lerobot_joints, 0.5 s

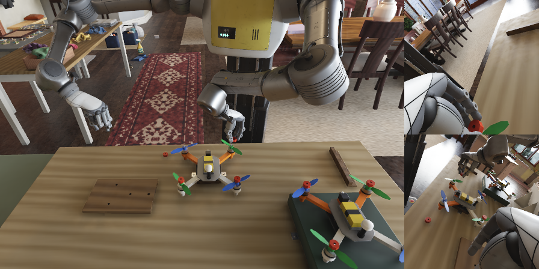R joints 47 82 -79 86 -44 60 72, 492 -399 1038, 0 1 -100, -13 99 1, 14, tips 15 29 134, 16 73 136, 7 47 80, -10 44 71. L joints 74 21 -105 123 97 -70 -94, 274 36 944, 1 0 -100, 90 -43 1, 13, tips 16 -36 134, 26 -65 135, 7 -64 135, -11 -47 60. Torso joints 916. Base. Camera 1029 220 1532, -74 -31 -59, -37 93 -3
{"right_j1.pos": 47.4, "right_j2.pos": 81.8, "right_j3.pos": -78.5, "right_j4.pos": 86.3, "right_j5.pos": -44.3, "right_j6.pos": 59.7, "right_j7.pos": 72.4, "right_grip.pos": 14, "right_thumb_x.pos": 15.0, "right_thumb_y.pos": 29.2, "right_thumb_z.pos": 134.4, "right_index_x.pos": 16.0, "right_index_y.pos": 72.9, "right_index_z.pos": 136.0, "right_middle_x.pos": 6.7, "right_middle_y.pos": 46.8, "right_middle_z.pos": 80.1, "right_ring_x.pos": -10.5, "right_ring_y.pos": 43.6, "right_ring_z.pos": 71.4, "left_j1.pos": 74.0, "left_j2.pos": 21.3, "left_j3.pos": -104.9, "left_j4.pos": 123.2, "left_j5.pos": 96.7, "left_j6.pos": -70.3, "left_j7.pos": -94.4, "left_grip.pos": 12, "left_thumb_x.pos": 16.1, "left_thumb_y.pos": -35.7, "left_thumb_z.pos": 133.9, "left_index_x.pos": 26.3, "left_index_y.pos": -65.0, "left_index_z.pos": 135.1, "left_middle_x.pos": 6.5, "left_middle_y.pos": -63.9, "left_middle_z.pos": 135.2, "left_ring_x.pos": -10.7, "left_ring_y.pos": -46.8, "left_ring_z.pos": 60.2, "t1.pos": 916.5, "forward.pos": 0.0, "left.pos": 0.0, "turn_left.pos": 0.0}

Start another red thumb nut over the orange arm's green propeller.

{"right_j1.pos": 47.4, "right_j2.pos": 81.8, "right_j3.pos": -78.5, "right_j4.pos": 86.4, "right_j5.pos": -44.3, "right_j6.pos": 59.7, "right_j7.pos": 72.4, "right_grip.pos": 14, "right_thumb_x.pos": 14.6, "right_thumb_y.pos": 29.4, "right_thumb_z.pos": 134.3, "right_index_x.pos": 15.8, "right_index_y.pos": 72.5, "right_index_z.pos": 135.9, "right_middle_x.pos": 7.0, "right_middle_y.pos": 46.8, "right_middle_z.pos": 80.0, "right_ring_x.pos": -10.5, "right_ring_y.pos": 43.6, "right_ring_z.pos": 71.5, "left_j1.pos": 71.4, "left_j2.pos": 18.3, "left_j3.pos": -106.5, "left_j4.pos": 120.9, "left_j5.pos": 94.0, "left_j6.pos": -69.1, "left_j7.pos": -93.2, "left_grip.pos": 0, "left_thumb_x.pos": 17.1, "left_thumb_y.pos": -50.2, "left_thumb_z.pos": 128.9, "left_index_x.pos": 24.3, "left_index_y.pos": -58.0, "left_index_z.pos": 132.6, "left_middle_x.pos": 6.5, "left_middle_y.pos": -56.4, "left_middle_z.pos": 131.7, "left_ring_x.pos": -10.7, "left_ring_y.pos": -46.1, "left_ring_z.pos": 60.5, "t1.pos": 916.5, "forward.pos": 0.0, "left.pos": 0.0, "turn_left.pos": 0.0}
